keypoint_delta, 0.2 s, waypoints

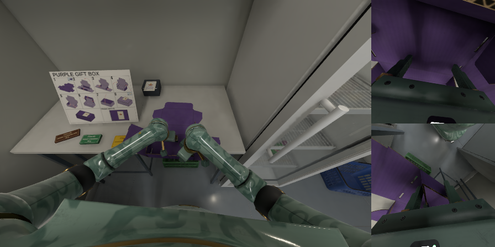R -1 566 253, -20 97 11, -63 -4 -77, 53. L -104 589 356, 3 94 35, -100 0 7, 100. Base. Head 5 52. Camera 1467, 0 78 62, 100 0 0

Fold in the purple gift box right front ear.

R541500483494493511498498543 L499514501497503498506501496 B500500500 E501500
